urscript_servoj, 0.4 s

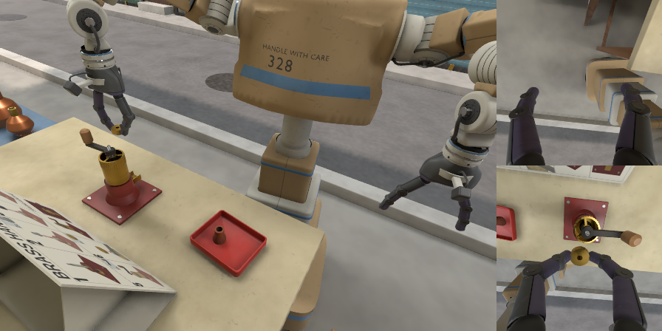R joints 131 44 -131 99 -74 26 -124, 396 -373 1017, 0 1 -100, -13 -99 -1, 23, tips 0 -19 146, 0 20 146. L joints -51 135 44 121 -62 14 -111, 338 330 955, 0 0 -100, 0 -100 0, 126, tips 0 75 146, 0 -74 147. Torso joints 510. Base. Camera 842 93 1368, -76 -23 -61, -33 94 6
servoj([2.2858, 0.7677, -2.2889, 1.7321, -1.2934, 0.4506, -2.1650]) # right
rq_move(209) # right
set_thumb([0.000, -0.019, 0.146]) # right
set_index([0.000, 0.020, 0.146]) # right
servoj([-0.8869, 2.3643, 0.7686, 2.1180, -1.0823, 0.2389, -1.9288]) # left
rq_move(0) # left
set_thumb([0.000, 0.075, 0.146]) # left
set_index([0.000, -0.074, 0.147]) # left
set_torso([0.510])
set_base([0.000, 0.000, 0.0000])

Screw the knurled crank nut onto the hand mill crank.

servoj([2.2322, 0.7200, -2.3492, 1.5763, -1.2461, 0.4662, -2.6562]) # right
rq_move(238) # right
set_thumb([0.000, -0.006, 0.141]) # right
set_index([0.000, 0.000, 0.139]) # right
servoj([-0.8804, 2.3619, 0.7697, 2.1224, -1.0853, 0.2423, -1.9274]) # left
set_torso([0.508])
